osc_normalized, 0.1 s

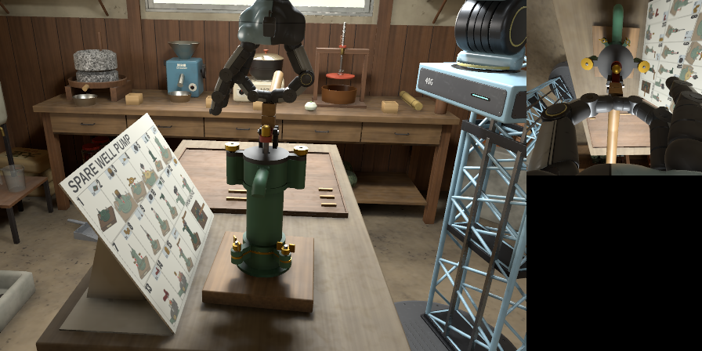R 675 224 1218, 0 0 -100, 94 -33 0, 0, tips 0 -12 153, 30 94 176, 0 4 155, -30 95 176. Base. Camera 859 985 1392, -21 -90 -37, -98 21 2

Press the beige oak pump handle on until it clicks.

[-0.005, 0.001, 0.033, 0.000, 0.000, 0.000, 1.00, 0.000, 0.000, 0.000, 0.000, 0.000, 0.000, 0.000, 0.000, 0.000, 0.000, 0.000, 0.000, 0.000, 0.000, 0.000]
